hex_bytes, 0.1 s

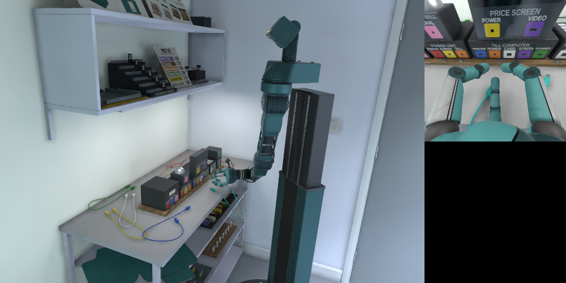R 35 757 1688, -89 35 31, 46 52 72, 26, tips 0 -22 153, 18 11 153, -18 10 153. Base. Camera 1671, 1 30 95, 100 -4 0

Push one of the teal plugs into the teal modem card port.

7F080580C7BC8058E4D35800800800800800800800800800800800800
